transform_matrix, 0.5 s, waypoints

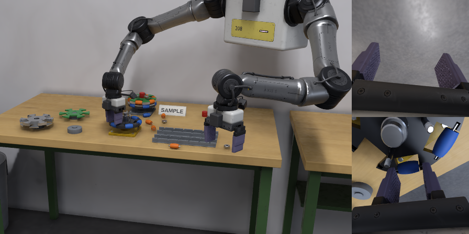R 463 -416 74, 0 1 -100, -14 99 1, 40. L 563 290 210, 0 0 -100, 0 100 0, 94. Base. Camera 1429 1018 645, -65 -70 -31, -74 67 2
right matrix: -0.991 -0.137 0.000 0.463 -0.137 0.990 0.005 -0.416 -0.001 0.005 -1.000 0.074; gripper: 0.040
left matrix: -1.000 0.000 0.000 0.563 0.000 1.000 0.000 0.290 0.000 0.000 -1.000 0.210; gripper: 0.094
base: 0.000 0.000 0.000

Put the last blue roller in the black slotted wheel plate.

right matrix: -0.914 -0.397 -0.079 0.404 -0.396 0.918 -0.035 -0.440 0.087 0.000 -0.996 0.129; gripper: 0.043
left matrix: -1.000 0.000 0.000 0.563 0.000 1.000 0.000 0.289 0.000 0.000 -1.000 0.210
